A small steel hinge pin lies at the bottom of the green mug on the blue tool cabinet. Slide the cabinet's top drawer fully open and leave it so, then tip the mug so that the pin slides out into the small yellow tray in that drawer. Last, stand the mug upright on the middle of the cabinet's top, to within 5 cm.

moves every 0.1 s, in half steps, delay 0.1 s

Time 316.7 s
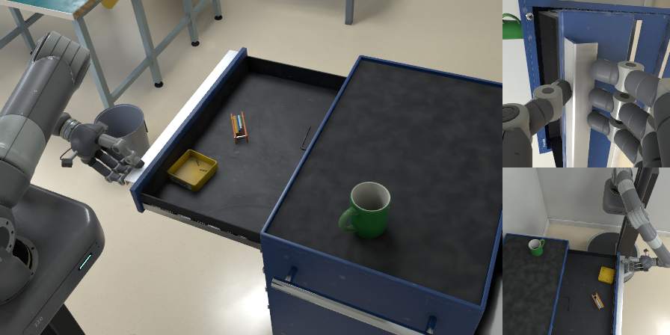C548 R399753481583537459467593517016t500473680i530513671m500513671r470513671e389656461

R492506503e502510500
R492506503e498504500
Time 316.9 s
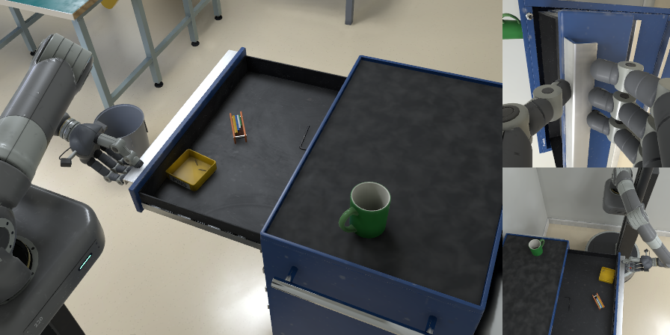C548 R398753482583537459467593517016t500473680i530512671m500512671r470512671e389657461

Re496504501
hold
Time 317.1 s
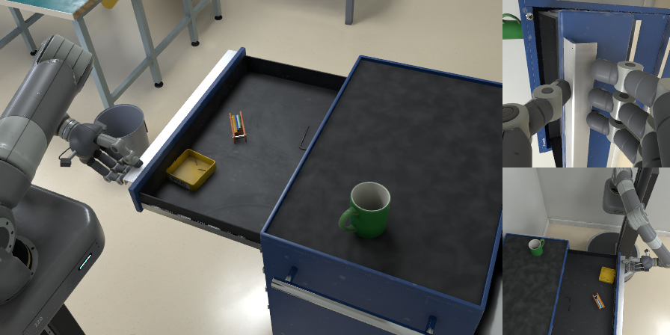C548 R398753482583537459467593517016t500472680i530512671m500512671r470512671e389657461

hold
hold
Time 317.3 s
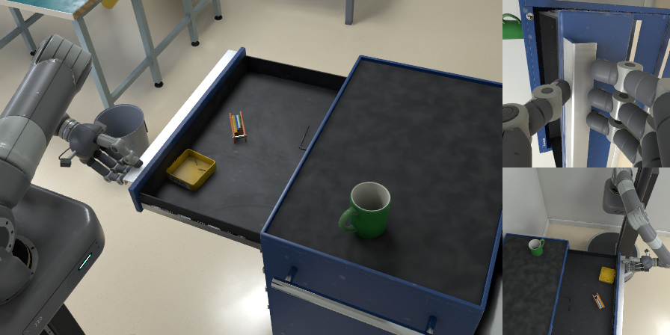C548 R398753482583537459467593517016t500472680i530512671m500512671r470512671e389657461

R485502506503500508500t500518495i500494497m500494497r500494497
R476496511506500513500t500506499i500498499m500498499r500498499
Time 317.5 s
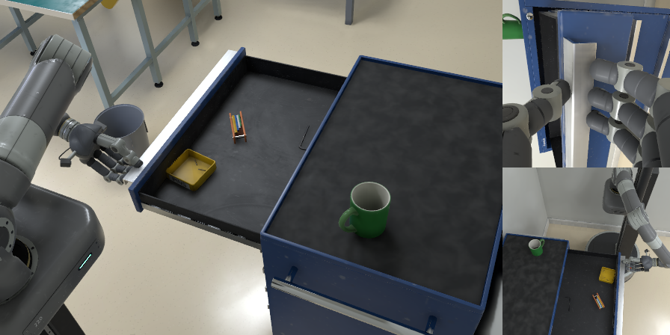C548 R398753482583537459467593517016t500472680i530512671m500512671r470512671e389657461

R468486514508500517500t500500499i500502501m500502501r500502501
R470478512508500519500t500497500i500506502m500506502r500506502
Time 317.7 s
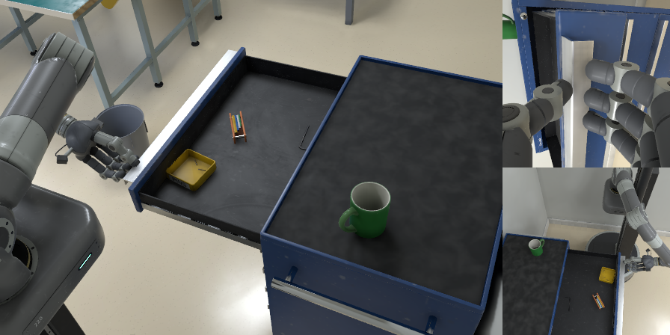C548 R394752483581543460462590519012t500473680i530508669m500508669r470508669e390656461

R483458508508500517500t500493499i500509502m500509502r500509502
R496440499508500515500t500487497i500520505m500520505r500520505e545450482
